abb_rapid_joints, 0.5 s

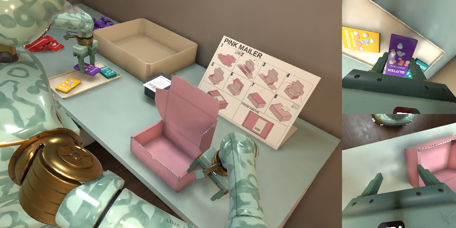R joints 68 57 -66 106 117 -94 64, 465 -236 64, -4 34 -94, -13 93 34, 94. L joints 95 73 -101 77 118 -89 -35, 480 542 54, 0 1 -100, 91 41 0, 57. Torso joints 276. Base. Camera 9 -545 733, 54 57 -62, 78 -62 10
T_ROB_R: MoveAbsJ [67.6,57.5,-65.6,106.1,116.9,-94.1,63.9], vmax, fine, tool0;
T_ROB_R: g_MoveTo 94.1;
T_ROB_L: MoveAbsJ [94.8,72.6,-100.6,76.9,117.7,-89.0,-35.5], vmax, fine, tool0;
T_ROB_L: g_MoveTo 57.2;
Set_torso [275.9];
Set_base [0.0,0.0,0.0];

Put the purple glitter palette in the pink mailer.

T_ROB_R: MoveAbsJ [68.0,56.7,-66.7,106.2,115.7,-95.3,65.7], vmax, fine, tool0;
T_ROB_R: g_MoveTo 93.4;
T_ROB_L: MoveAbsJ [103.6,72.1,-105.6,100.6,116.6,-93.8,2.7], vmax, fine, tool0;
T_ROB_L: g_MoveTo 50.4;
Set_torso [274.0];
Set_base [0.0,-0.1,0.0];
